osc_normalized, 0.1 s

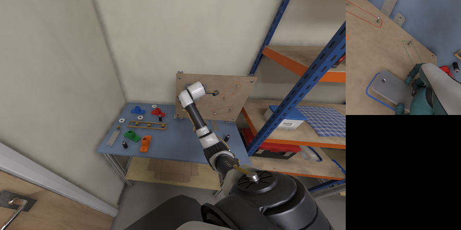R 587 -524 1147, 79 -61 0, 1 1 -100, 27, tips 16 19 107, 17 78 109, 7 45 63, -10 43 56, -22 42 51. Base. Head -30 42. Camera 66 -47 1544, 64 -37 -67, -50 -87 0

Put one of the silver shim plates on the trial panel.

[0.007, -0.010, -0.003, 0.012, -0.003, -0.001, 0.74, 0.000, 0.000, 0.000, 0.000, 0.000, 0.000, 0.000, 0.000, 0.000, 0.000, 0.000, 0.000, 0.000, 0.000, 0.000, 0.000, 0.000, 0.000, 0.000, 0.000]
